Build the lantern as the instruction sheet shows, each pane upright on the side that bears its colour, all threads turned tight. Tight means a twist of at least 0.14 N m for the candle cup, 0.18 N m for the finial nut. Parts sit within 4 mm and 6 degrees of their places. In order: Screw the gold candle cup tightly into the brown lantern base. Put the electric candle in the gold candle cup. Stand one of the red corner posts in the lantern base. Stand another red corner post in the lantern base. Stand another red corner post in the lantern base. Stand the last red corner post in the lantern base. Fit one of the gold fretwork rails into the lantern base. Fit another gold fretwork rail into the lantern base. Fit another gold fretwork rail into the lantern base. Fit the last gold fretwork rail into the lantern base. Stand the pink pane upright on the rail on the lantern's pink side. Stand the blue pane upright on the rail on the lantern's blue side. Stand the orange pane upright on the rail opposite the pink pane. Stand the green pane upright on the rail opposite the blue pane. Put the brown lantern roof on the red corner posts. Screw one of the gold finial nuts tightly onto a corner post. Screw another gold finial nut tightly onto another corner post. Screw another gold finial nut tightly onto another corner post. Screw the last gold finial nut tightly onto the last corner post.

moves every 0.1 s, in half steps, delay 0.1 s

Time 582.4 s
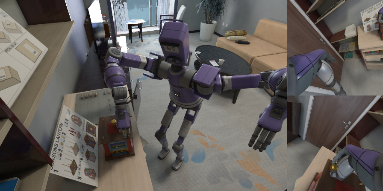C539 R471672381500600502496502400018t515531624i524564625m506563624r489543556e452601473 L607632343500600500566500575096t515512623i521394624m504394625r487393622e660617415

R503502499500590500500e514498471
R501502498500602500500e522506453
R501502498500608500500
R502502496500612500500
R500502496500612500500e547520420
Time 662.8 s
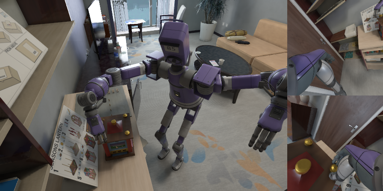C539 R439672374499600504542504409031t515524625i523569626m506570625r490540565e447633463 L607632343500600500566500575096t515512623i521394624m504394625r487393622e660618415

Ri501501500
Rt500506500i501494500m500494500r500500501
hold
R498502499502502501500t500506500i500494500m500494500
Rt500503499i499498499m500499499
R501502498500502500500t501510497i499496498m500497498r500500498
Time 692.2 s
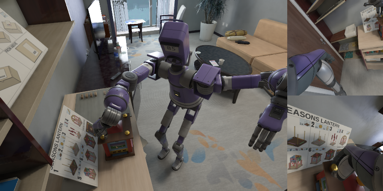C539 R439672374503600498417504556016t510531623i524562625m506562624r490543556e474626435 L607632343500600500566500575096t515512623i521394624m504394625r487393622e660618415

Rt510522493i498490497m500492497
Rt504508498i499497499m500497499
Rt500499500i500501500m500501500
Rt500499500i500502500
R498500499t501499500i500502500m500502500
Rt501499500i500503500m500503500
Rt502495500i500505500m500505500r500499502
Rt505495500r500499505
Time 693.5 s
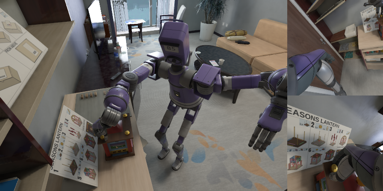C539 R439672374503600498417504556031t515523625i524569626m506569625r490540564e475626435 L607632343500600500566500575096t515512623i521394624m504394625r487393622e660618415

hold
Ri500501500r500500501
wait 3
R500500500498494499500
R498500499500470500500
R498500499500442500500e434472556
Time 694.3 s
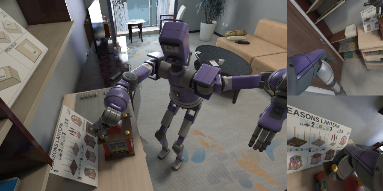C539 R439672374504600497415504553031t515523625i524570626m506570625r490540566e471625438 L607632343500600500566500575096t515512623i521394624m504394625r487393622e660618415

R498500499500418500500
R500500500499406497500
R503500499499412497500
R503500499500424500500e452494559
R501500498500456500500
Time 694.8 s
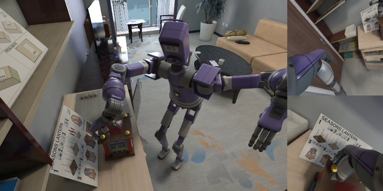C539 R439672374504600501402504482032t515523625i524570626m506570625r490540566e454621455 L607632343500600500566500575096t515512623i521394624m504394625r487393622e660618415

R500500500
hold
hold
hold
Rt500504500i500497500m500497500
Rt500506500i500494500m500495500
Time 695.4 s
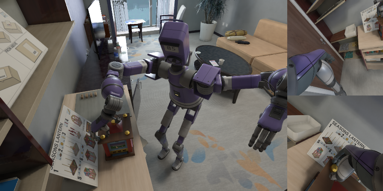C539 R439672374504600501405504469031t515523625i524570626m506570625r490540566e453621457 L607632343500600500566500575096t515512623i521394624m504394625r487393622e660618415

R500500500500502500500t500506500m500495500
Rt500501500i500494500m500495500
R498500499500502500500i500494500m500495500
Rt501509498i500496499m500497499
R500502500500502500500t502525492i499491497m500492496r500500497
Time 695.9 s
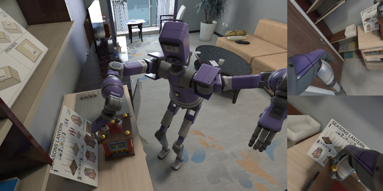C539 R439672374504600501404505471022t515526625i524562626m506563626r490540566e453621457 L607632343500600500566500575096t515512623i521394624m504394625r487393622e660618415

R500502500500504500500t504538484i497486494m499487493
R498500499500522500500t505536484i497485494m499486493r500500497
R498500499500542500500t506535485i497484494m499485493r500500497
R497500501500558500500t507534486
R497500501500568500500t509533487i498485495m500486494r500500497e547500447
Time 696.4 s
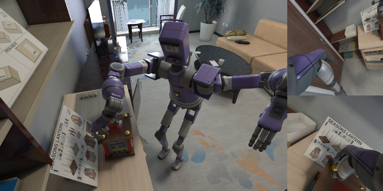C539 R439672374505600500401505490017t510530624i523561625m505562625r490540562e457621451 L607632343500600500566500575096t515512623i521394624m504394625r487393622e660618415

R498500504502572501500t511531488i498488495m500486494r500501497
R498500504502572501500t512529490i498491497m500487495
R500500504500564500500t509525491i498493497m500488495r500501497
R500500504500552500500t510523492
R499500506502532501500t511521493i498493498r500501498
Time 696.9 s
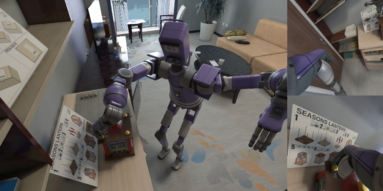C539 R439672374504600497412505548016t510531624i524560625m505564625r490541558e472625437 L607632342500600500566500575096t515512623i521394624m504394625r487393622e660618415

R500500504502514501500m500489495
Rt512520493r500501499
Ri497493497r500501499
Rt509515496i498494498m500491497
Rt503506499i499498499m500497499
Rt499500500i500501500m500501500r500499501
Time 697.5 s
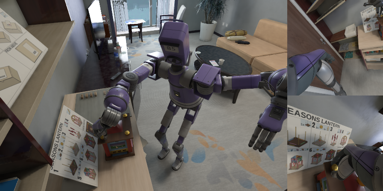C539 R439672374503600497417504556017t511530624i525560625m506564625r490543556e475626435 L607632342500600500566500575096t515512623i521394624m504394625r487393622e660618415

Rt499499500i500502500m500502500
Rt500499499i500501500m500503500
Rt500499499i500502500m500503500
Rt501496500i500506500m500505500r500500501
Rt503495500i499507500r500499505
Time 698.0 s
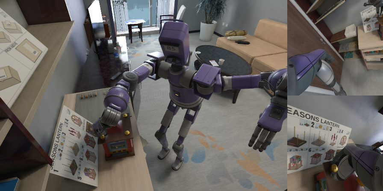C539 R439672374504600498417504556024t510527624i525564625m506567625r490542557e475626435 L607632343500600500566500575096t515512623i521394624m504394625r487393622e660618415

Rt504497500r500499505
R500500500t503499500r500499506
Rm501501500r500499505
hold
hold
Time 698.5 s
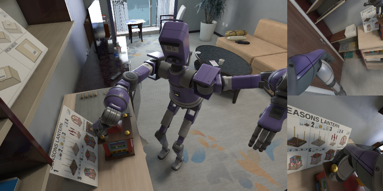C539 R439672374504600498417504556032t514523624i524570625m507571625r490540565e475626435 L607632343500600500566500575096t515512623i521394624m504394625r487393622e660618415

Rr500500501
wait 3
R500500500500496500500
R500500500500474500500
R498500499500450500500
R497500501498432499500i499500500
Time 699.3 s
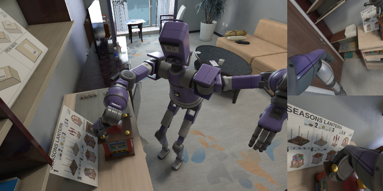C539 R439672374504600499409504541032t514523624i524570625m507571625r490540566e468624440 L607632343500600500566500575096t515512623i521394624m504394625r487393622e660618415

R500500500498418499500e429474570
R501500498500414500500
R503500499501416498500m500499500
R503502499501422498500
R501500498498436499500
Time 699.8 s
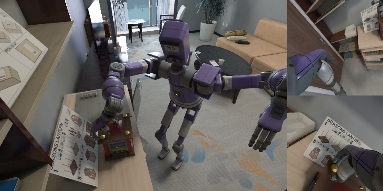C539 R439672374504600502405504468032t514523624i523570625m507570625r490540566e453621457 L607632343500600500566500575096t515512623i521394624m504394625r487393622e660617415

R500500500498464499500
hold
hold
hold
hold
Rt501502500i500498500m500497500
